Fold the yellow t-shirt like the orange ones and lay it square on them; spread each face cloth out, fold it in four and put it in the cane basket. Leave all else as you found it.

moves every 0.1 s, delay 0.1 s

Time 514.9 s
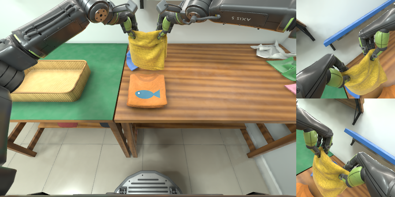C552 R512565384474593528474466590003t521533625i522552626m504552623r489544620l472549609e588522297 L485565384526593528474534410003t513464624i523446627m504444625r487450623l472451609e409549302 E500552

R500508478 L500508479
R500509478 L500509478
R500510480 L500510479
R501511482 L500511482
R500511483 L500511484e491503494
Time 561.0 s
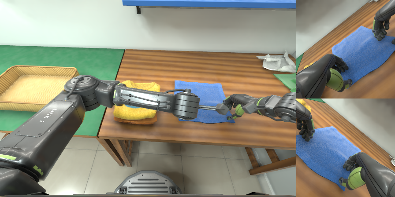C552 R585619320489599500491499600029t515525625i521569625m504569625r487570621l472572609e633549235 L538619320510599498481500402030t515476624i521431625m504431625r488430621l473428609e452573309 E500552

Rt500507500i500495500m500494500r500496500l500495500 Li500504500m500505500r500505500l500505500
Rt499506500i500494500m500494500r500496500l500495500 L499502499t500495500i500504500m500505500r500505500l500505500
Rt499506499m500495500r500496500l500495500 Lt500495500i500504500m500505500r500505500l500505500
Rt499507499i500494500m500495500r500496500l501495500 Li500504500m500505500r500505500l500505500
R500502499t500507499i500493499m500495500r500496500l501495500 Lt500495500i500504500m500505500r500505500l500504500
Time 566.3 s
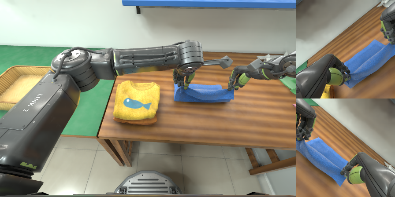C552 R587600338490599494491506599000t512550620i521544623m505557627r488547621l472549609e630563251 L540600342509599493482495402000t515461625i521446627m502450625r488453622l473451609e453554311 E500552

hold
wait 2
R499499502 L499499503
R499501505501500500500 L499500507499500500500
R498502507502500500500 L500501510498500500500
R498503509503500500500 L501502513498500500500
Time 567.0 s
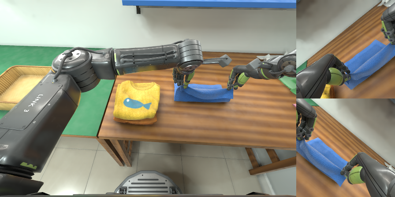C552 R587601340490599495492505600000t512550620i521544623m505557627r488547621l472549609e630564252 L540600345509599492482494402000t515461625i521446627m502450625r488453622l473451609e454554311 E500552

R497503509 L501503514498501500500
R497504508502500500500 L500503513
R498503507502500500500 L500504511499500500500
R498503506502500500500 L500505510499500500500
R498503505 L500506509499500500500
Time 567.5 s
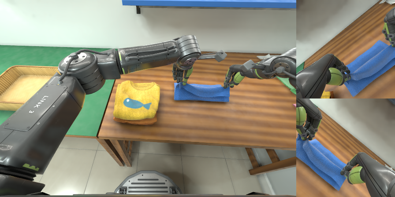C552 R586603345490599498491501600000t512550620i521544623m505557627r488547621l472549609e628566254 L541603351508599488481490402000t515461625i521446627m502450625r488453622l473451609e457555311 E500552

R498503504 L499506509499500500500
R498503504 L499508508499500500500
R497502504 L499509508499500500500
R498502503 L500510507499500500500
R499503502 L500511506
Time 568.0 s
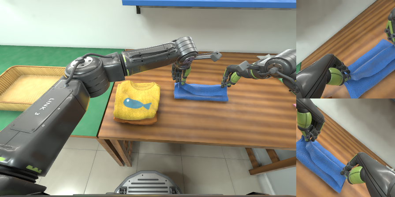C552 R585605348490599499491500600000t512550620i521544623m505557627r488547621l472549609e627569257 L541608357508599486481488403000t515461625i521446627m501450625r488453622l473451609e459558310 E500552

R498503501 L499512504499500500500
R498502500 L499510503
L499507502
R499500499 L499505501500500501500
hold
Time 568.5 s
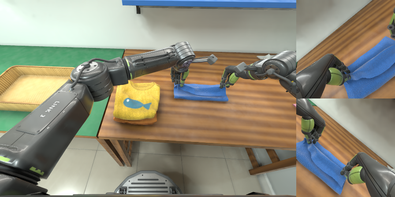C552 R585607348490599499491500600000t512550620i521544623m505557627r488547621l472549609e627569257 L541613359508598485481486403000t515461625i521446627m501450625r488453622l473451609e462561309 E500552

L499500499
hold
hold
R499499499 L499496498
R499500498 L499494496
R500501496 L499493495
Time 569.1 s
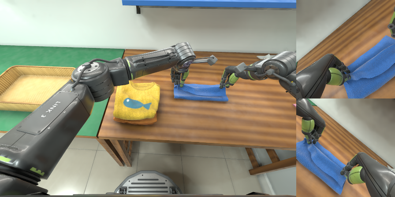C552 R585608348490599499491500600000t512550620i521544623m505557627r488547621l472549609e627569257 L541613359507599485481486403000t515461625i521446627m501450625r488453622l473451609e462561309 E500552

R500502496 L499493494
R500504497 L499495493
R501505498 L499498493
R501505499 L499501494e498497500
R501504500 L499502494e499499500
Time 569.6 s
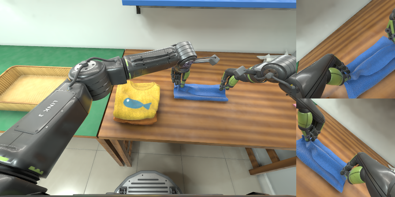C552 R586610347490599499491500600000t512550620i521544623m505557627r488547621l472549609e627569256 L541612356507599485481486403000t515461625i521446627m501450625r488453622l473451609e461561309 E500552

R500503500 L499502495e501501500
R499502500 L499502496
R499500500
hold
hold
hold
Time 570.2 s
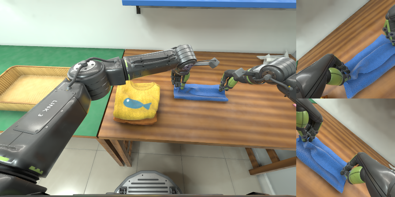C552 R586612348490599499491500600000t512550620i521544623m505557627r488547621l472549609e627570256 L541613354507599485481486403000t515461625i521446627m501450625r488453622l473451609e460561310 E500552

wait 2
R500498499
hold
R499498499
hold
Rt508526484i497483490m500485492r500501501 Lt506456475i497527487l499499500
Rt506513493i499494496m499493495r499508502l498507502 Lt503470485i499516493m503503497r499492501l498492502
Rt504487502i502516502m499510498r499521502l498519502 Lt500500497i500493499m502485501r498483502l497479502
Rt503468504i501530503m500517498r500529500l499526501 Lt499522500i499480500m501475501r500471500l500473500
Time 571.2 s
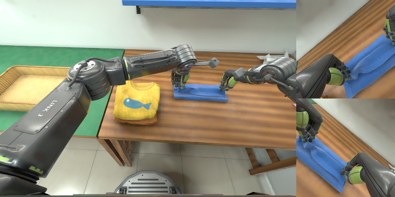C552 R586612348490599499491500600000t512550620i521544623m504557627r487549622l472550610e627570256 L541613354507599485481486403000t516462625i522446627m502449625r487451622l472449610e460561310 E500552

Rt504462505i500529503m501516499r500521500l502524498 Lt499527500i499475499m501474500r500479499
Rt502473503i499522501m500515500r501509498 Lt499525500i499480499m501484499r502489498
Ri499510499m500508500r501506499l502507499 Lt500510499i499492499r501493499l501493499
Rt500498500i499505499l501503500 Lt500501500m500499500
Rr500504500 Lt500499500
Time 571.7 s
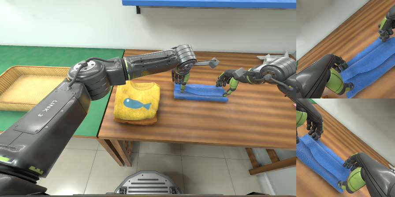C552 R586612348490599499491500600048t515514624i522577626m504578625r487576622l472580609e627570256 L541613354507599484481486403051t515487624i521420625m504421625r488424622l472422610e460561310 E500552

hold
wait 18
R498498500501499501500t500488500i500512500m500512500r500512500l500510499 L500497500502501499500t500512500i500488500m500488500r500488500l500490499
R496497500501498501500l500511498 L501496500504501498500l500489499
R495496500503497501500t500490500i500510500 L501495501507502496500m500490500r500490500
R494495501504497502500l500503499 L502495501509503496500l500497499
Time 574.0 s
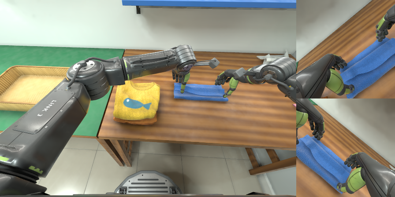C552 R585611348489599500490499600067t515506625i521588625m504589625r487589622l472591609e627570256 L541612355508599487480489403068t515494624i521411626m504412625r488411622l472410609e459561310 E500552

R495496501505497502500r500501500 L502496500510503496500
R495497501506497502500 L502497500510503496500
R495498500507498502500 L501497500510502496500
R496499500507498502500 L501498499510501496500l500497499
R498499500508499502500 L501499498510501497500
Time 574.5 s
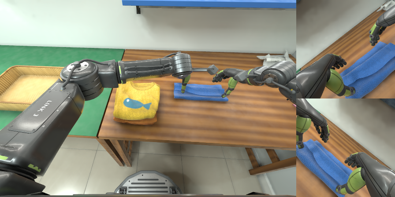C552 R583610349485598510485488598074t515502625i521592625m504591625r487592622l472594608e629569252 L543611356516598507475511404074t515498624i521409626m504408625r488408622l472409609e453563311 E500552

R498500500509500502500 L501500498510501497500
R498502499509500501500 L500502498509500497500
R498503499508500501500 L499503497508500498500e499503500
R498503499506500501500 L499503498507500498500
R499502499505500501500 L499501499505500499500
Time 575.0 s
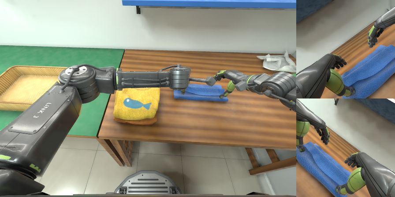C552 R582611350482595524485473595074t515502625i521592625m504591625r487592622l472594608e630568248 L544612356520595522475526407074t515498624i521409626m504408625r488408622l472406608e451565310 E500552

hold
hold
hold
R499499501 L499499501
R499499504 L499499503
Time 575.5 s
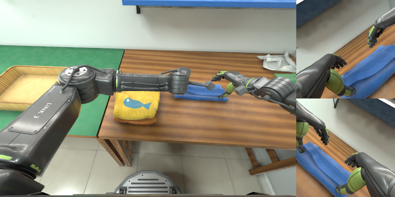C552 R582612350481594528485469594074t515502625i521592625m504591625r487592622l472594608e630567247 L544612357521594526475531408074t515498624i521409626m504408625r488408622l472406608e451565310 E500552

R500499508 L500499506
R500499511 L500499509e503507498
R499499512 L500499509500500499500e503510498
R499499512 L500500509e503508498
R499499510 L500499508e504504499
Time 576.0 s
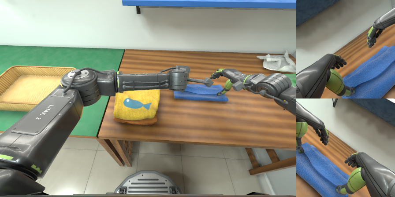C552 R582613356481594528485469594074t515502625i521592625m504591625r487592622l472594608e628571250 L544613361522594525476531408074t515498624i521409626m504408625r488408622l472406608e451568310 E500552

R500499508 L499498507
R500499506 L499499504
R499498504 L499499503
R499499501
L499499500
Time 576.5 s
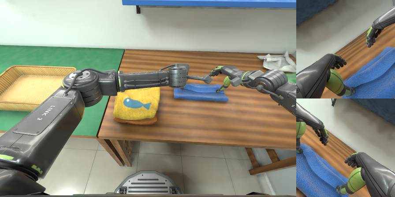C552 R582612360481594528485469594074t515502625i521592625m504591625r487592622l472594608e627573254 L544613364522594526476531408074t515498624i521409626m504408625r488408622l472406608e452568310 E500552

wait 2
R499499503 L499499502
R499499507 L500499505
R499498511 L500498509
R500498513 L500498511501500500500
R500499514 L499498513
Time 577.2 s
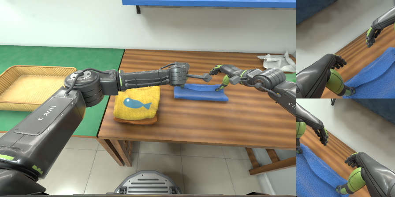C552 R583613363481594528485469594074t515502625i521592625m504591625r487592622l472594608e625575257 L545613367522594526476531408074t515498624i521409626m504408625r488408622l472406608e453568309 E500552

R500498514 L500498513
R500498515 L500498513
R500498515501501499500 L500498513
R500498516 L500498514500500501500
R501498517 L500498515
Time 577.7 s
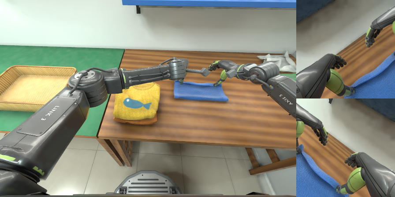C552 R583613371482594528485469594074t515502625i521592625m504591625r487592622l472594608e622578264 L545613374522594526475531408074t515498624i521409626m504408625r488408622l472406608e457568309 E500552

R500498516 L500498514
R500498513500500500500 L499497512
R500495509 L499495509
R499492505 L500492505e505492499
R499488502 L499488502
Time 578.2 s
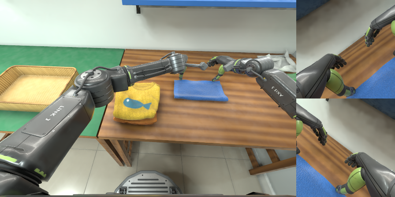C552 R583612379482594528485469594074t515502625i521592625m504591625r487592622l472594608e617579270 L545612381521594526475531408074t515498624i521409626m504408625r488408622l472406608e462567308 E500552

R499486501 L499486500
R499487500 L499487499
R499489499 L498490499
hold
R499497499 L499497499
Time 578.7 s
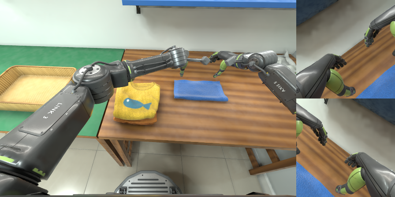C552 R583607380482594528485469594074t515502625i521592625m504591625r487592622l472594608e617578272 L545606382521594526475531408074t515498624i521409626m504408625r488408622l472406608e462563309 E500552

hold
hold
R501497497499504500500t500505500i500494500m500494500r500495500l500495502 L497496496t500493500i500505500m500506500r500506500l500505502
R503495494499508499500t500511500i500488500m500488500r500489500l500489502 L494493493500499500500t500488500i500511500m500512500r500512500l500511502
R505493491498512498500t500511500i500488500m500488500r500489500l500488501 L490489491499499500500t500489500i500511500r500511500l500511501
